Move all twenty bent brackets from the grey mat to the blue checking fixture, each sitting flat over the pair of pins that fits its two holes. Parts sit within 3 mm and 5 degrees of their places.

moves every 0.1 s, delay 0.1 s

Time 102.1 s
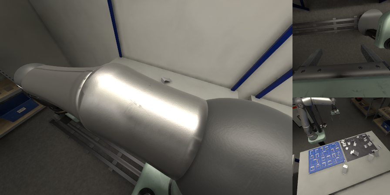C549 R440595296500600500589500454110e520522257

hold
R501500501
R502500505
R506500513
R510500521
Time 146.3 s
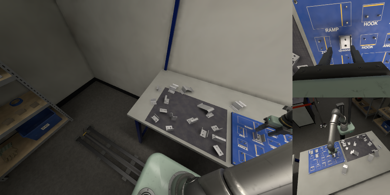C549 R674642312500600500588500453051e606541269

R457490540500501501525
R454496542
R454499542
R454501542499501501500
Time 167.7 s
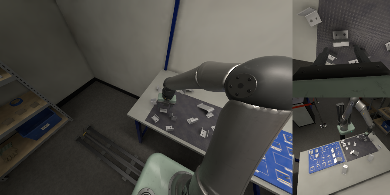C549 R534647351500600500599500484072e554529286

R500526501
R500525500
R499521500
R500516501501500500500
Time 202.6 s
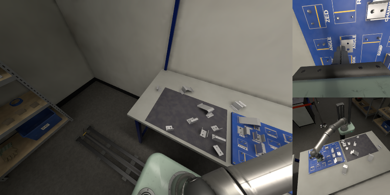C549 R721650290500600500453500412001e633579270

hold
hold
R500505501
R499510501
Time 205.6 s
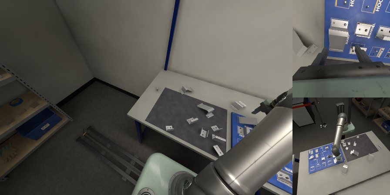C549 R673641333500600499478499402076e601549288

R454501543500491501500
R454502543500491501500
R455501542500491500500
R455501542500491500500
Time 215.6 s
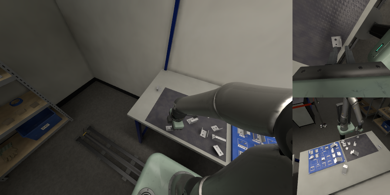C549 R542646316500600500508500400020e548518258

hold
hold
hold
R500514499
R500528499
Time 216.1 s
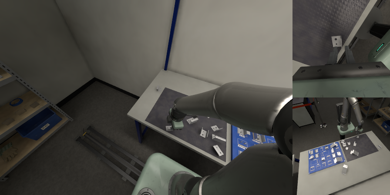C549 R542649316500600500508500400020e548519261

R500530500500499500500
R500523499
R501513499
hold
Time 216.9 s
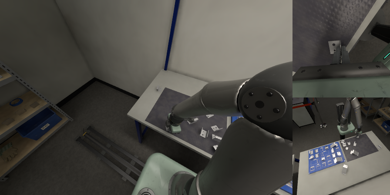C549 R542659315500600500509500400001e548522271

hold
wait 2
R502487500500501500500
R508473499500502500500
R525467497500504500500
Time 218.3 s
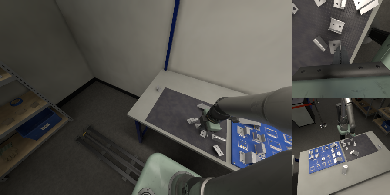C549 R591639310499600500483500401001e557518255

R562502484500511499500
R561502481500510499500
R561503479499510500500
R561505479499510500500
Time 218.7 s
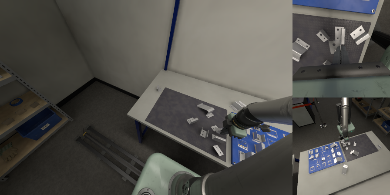C549 R619640302500600500467500405001e567521262

R559507480500509499500
R553511482500507499500e534514511
R546515486500506499500
R529518492500504499500
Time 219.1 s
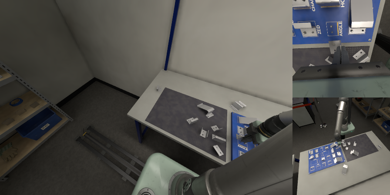C549 R644644294499600500456500410001e582527268

R513518496
R505511499
R501504500
hold
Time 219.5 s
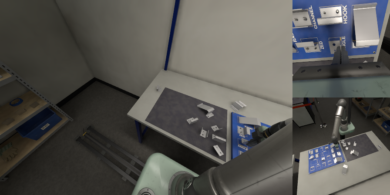C549 R650650293500600500453500412001e586530270

hold
R500505501
R500510501500501500500
R500511500
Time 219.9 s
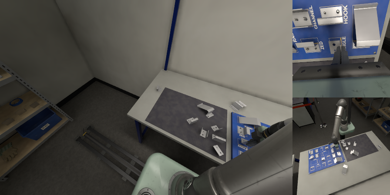C549 R650651293500600500453500412001e588531271

R500509500
R500507500
R500506500
R500504500
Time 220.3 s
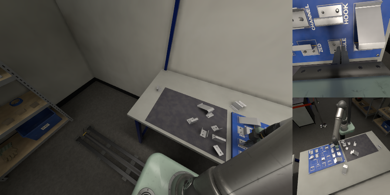C549 R650655293500600500453500412001e589532273

hold
hold
R500500500500500500512
hold
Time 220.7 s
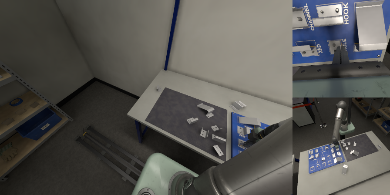C549 R650656293500600500453500412005e590532273

hold
hold
R500498500
R500486500
R497473503
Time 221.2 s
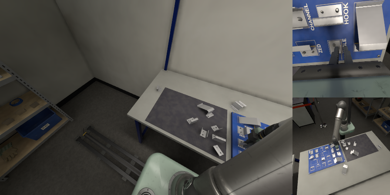C549 R649655293500600500453500412013e588531272

R484469516500499500500
R471472531500498500500
R461481541
R456490544500498500540
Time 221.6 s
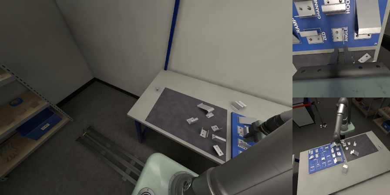C549 R640642302501600500454501411013e576526270

R455496546500498501540
R455498547500498501540
R455500547500497500527
R455501546500497500500
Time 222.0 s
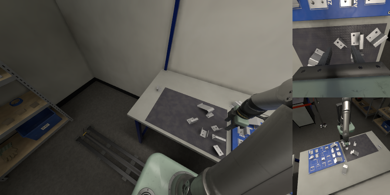C549 R620640323500600500457500410068e568525274

R456501547500497500500
R456502547500497500500
R455501546500497500500
R455501546500497501500
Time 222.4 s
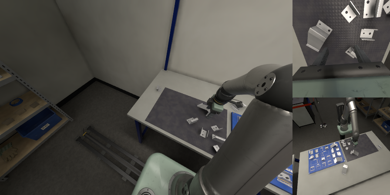C549 R599641343501600499461500408072e562528283

R455501547501497501500
R455502547501497500500
R455501547500497500500
R455501546500497500500
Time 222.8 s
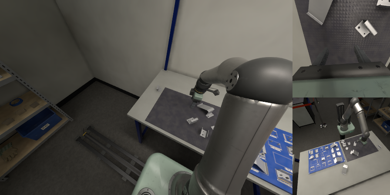C549 R578641364500600499466500406072e555534294

R455502546501497500500
R455502547501497500500
R456502547
R456502547500498501500
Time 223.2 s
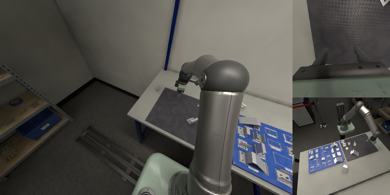C549 R558642385501600500470500405072e547544306

R455502547500497501500
R456503546501497500500
R459503542
R464504537501499500500
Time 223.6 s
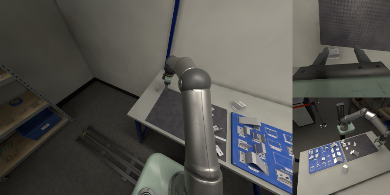C549 R538643405500600499473499404072e539561320

R475508527
R485509516
R494505507
hold
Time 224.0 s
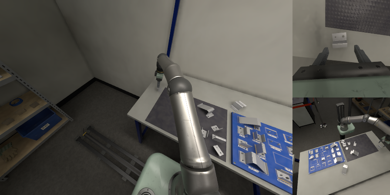C549 R528646415500600500474500404072e536573326

hold
R500500501
hold
hold
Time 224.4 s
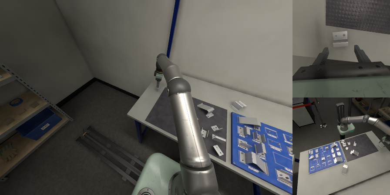C549 R528646415500600500474500404072e536574326

R500510500
R500521501
R500527501
R500527501
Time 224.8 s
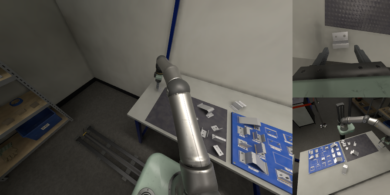C549 R527652415500600500474500404072e536576327

R500523501
R500517501500499500500
R500509500
hold
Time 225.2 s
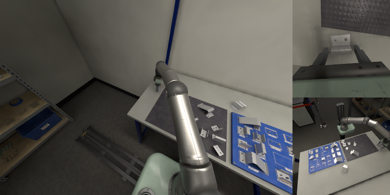C549 R527662416500600500475500403072e535580329

hold
R500499500500500500470
hold
hold
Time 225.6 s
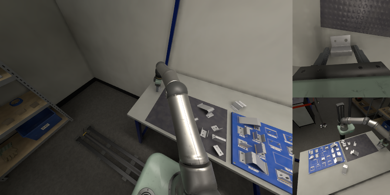C549 R527662416500600500475500403053e535580329

hold
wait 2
R502487498
R506473494500501500500
R517466482
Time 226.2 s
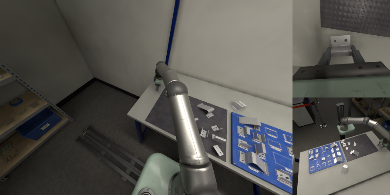C549 R528657415500600500474500403053e536575327

R528467471500501500500
R537472462500501500500
R541481457499501500500
R543488456499502500500
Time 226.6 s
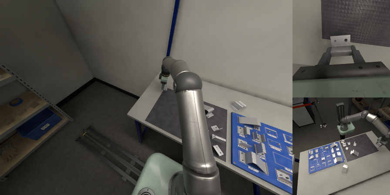C549 R542645401500600501473501404053e543553314

R543492455
R543495455499501500500e521470470
R544496455499502500500
R544498455
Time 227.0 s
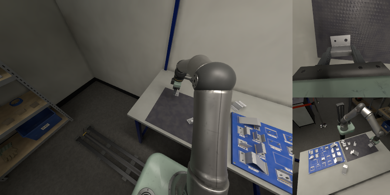C549 R562641381500600500470500404053e552539301

R543499455500502500500
R544500455
R544500455499502500500
R543500455499502500500
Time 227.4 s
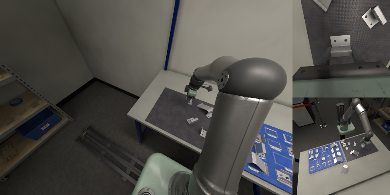C549 R579641364500600501468501405053e557532292

R543500455500502500500
R544500455500502500500
R544500455499502499500
R544500455499502499500
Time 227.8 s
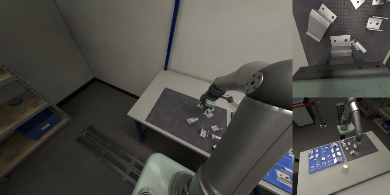C549 R602641342500600500465500406053e565527279

R543499455500502500500
R544500455500502500500
R544500455500502500500
R544500455500502500500
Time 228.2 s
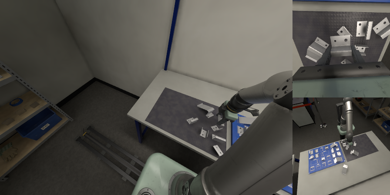C549 R622641322500600500462500407053e571525273

R544500455499502500500
R543500455499502500500
R544500455500502499500
R544500455500502499500
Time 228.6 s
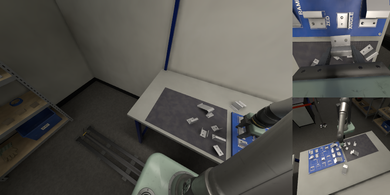C549 R642641301499600500459500409053e580527269

R544500455500502500500
R543500455500502500500
R543501455500502500500
R544502455
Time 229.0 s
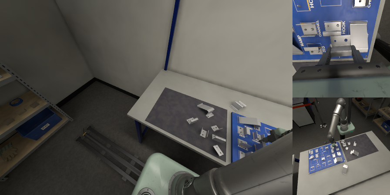C549 R662641282499600500457500410053e592531266

R544504455500501499500
R543505455500502499500
R543507456
R539511461500501500500
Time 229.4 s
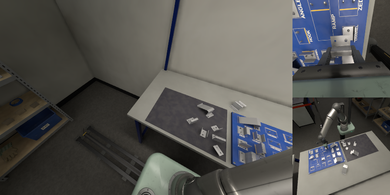C549 R682643262500600500455500411053e607539261

R532514467
R521516478499501499500
R511517489
R504511497
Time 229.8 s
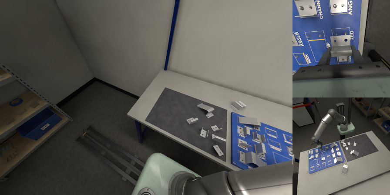C549 R694650249499600500453500412053e616547257

hold
hold
hold
R499505500
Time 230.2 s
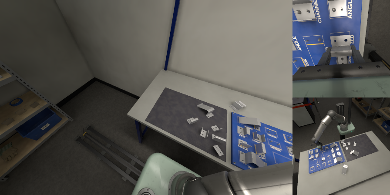C549 R695651249500600500453500412053e617547257

R499510500
R500512500
R500510500
R500507500
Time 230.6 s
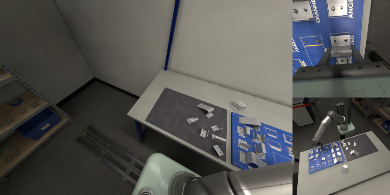C549 R695656249500600500453500411053e618549258

R500506500
hold
hold
hold
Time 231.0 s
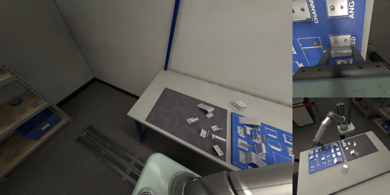C549 R695658249500600500453500411053e619550258

R500500500500500501512
hold
R500500500500500500500
hold
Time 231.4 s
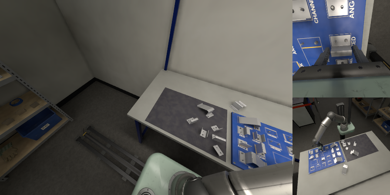C549 R695658249499600500453499411065e619550258

R500493500
R500480500
R492470507500498500500
R478466518500495500500
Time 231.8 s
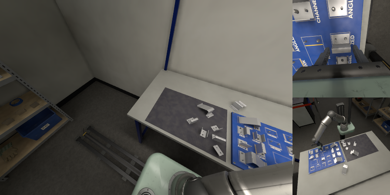C549 R693650250499600500455500411065e615546258

R464471528500493500500
R455482534500491500500
R452491538500490500469
R451496540500489501500
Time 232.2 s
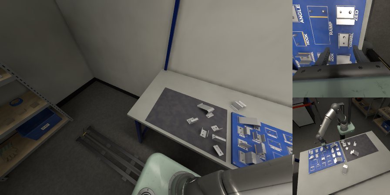C549 R674641264500600500467500406061e598533261

R450498539500488501500
R450500539500488500500
R450501539500488500500
R451502539500487501500
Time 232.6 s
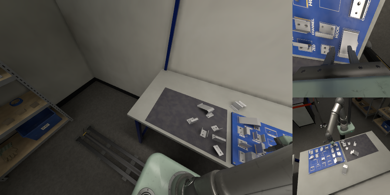C549 R652641281500600500485500401034e583526262

R451501539501486501500
R450501539501487501500
R450502539500487500500
R451502539500487500500
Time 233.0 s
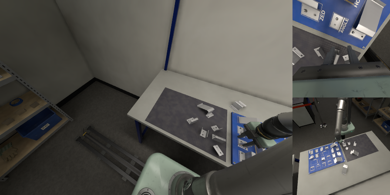C549 R629641299500600500506500400034e572522262

R451501538500488500500
R451502538500488501500
R450502539501489501500
R450503539501490500500
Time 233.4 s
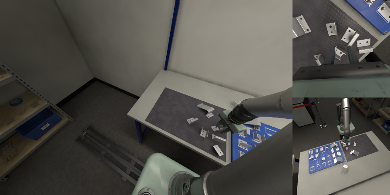C549 R606642316500600500524500403034e565521264

R453503537500491500500
R458504534500492501500
R468506526501494501500
R479508516501497500500
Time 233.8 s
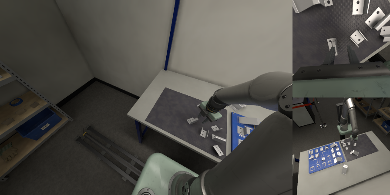C549 R588644330500600500536501407034e562522270

R489507509500499500500
R496504503
hold
hold
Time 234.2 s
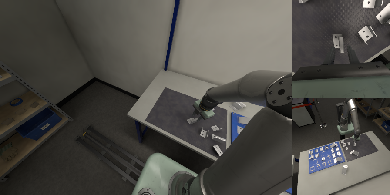C549 R585646332500600500537500407034e561523272

hold
R500512500
R500523500e510507515
R501524500e510508515
